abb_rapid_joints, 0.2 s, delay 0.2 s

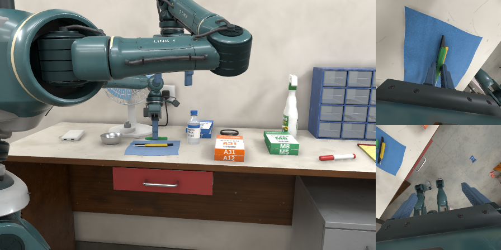R joints 92 43 -63 114 -76 115 -105, 380 -172 395, 0 0 -100, 0 -100 0, 110. L joints 75 18 -81 51 91 -87 -12, 565 121 145, -18 -19 -97, -67 -69 26, 13. Torso joints 374. Base. Camera -247 -827 469, 71 67 -22, 69 -72 1
T_ROB_R: MoveAbsJ [92.1,42.9,-63.3,114.0,-76.2,114.8,-105.5], vmax, fine, tool0;
T_ROB_R: g_MoveTo 110.0;
T_ROB_L: MoveAbsJ [74.9,18.1,-80.8,51.4,90.9,-87.3,-12.1], vmax, fine, tool0;
T_ROB_L: g_MoveTo 12.8;
Set_torso [373.6];
Set_base [0.0,0.0,0.0];

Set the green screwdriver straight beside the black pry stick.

T_ROB_L: MoveAbsJ [74.2,17.8,-79.6,50.5,92.8,-88.3,-13.0], vmax, fine, tool0;
T_ROB_L: g_MoveTo 9.2;
Set_base [0.1,-0.2,0.0];
